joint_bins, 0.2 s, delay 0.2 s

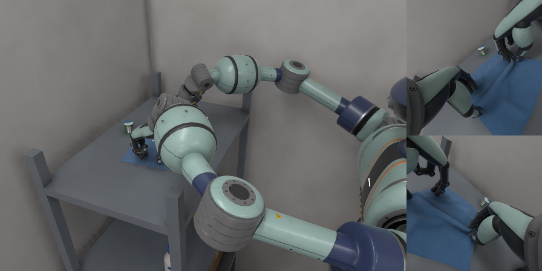R joints 109 26 -98 72 85 -63 37, 704 -104 394, 1 3 -100, 97 22 1, 0, tips 17 44 121, 24 56 125, 6 54 124, -10 43 56. L joints 109 20 -95 73 -99 68 -133, 686 49 403, 1 -3 -100, -98 17 -1, 42, tips 15 -17 125, 24 -74 126, 6 -74 126, -10 -40 66. Torso joints 482. Camera 284 659 911, 31 -79 -52, -93 -37 0

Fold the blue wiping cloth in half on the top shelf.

128 128 128 128 128 128 128 0 128 128 128 128 127 128 128 128 128 128 128 128 127 129 127 130 126 127 130 89 128 126 128 128 130 128 128 129 128 129 128 128 128
